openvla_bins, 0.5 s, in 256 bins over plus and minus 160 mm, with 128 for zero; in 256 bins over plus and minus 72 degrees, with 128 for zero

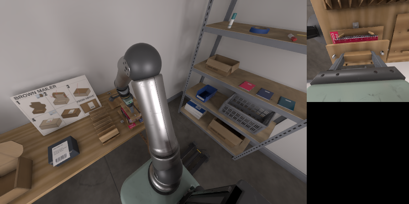R -179 41 763, 4 67 74, -61 -58 55, 79. Base. Camera 1490, 0 -69 -72

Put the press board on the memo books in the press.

131 131 130 128 128 128 161 128 128 128
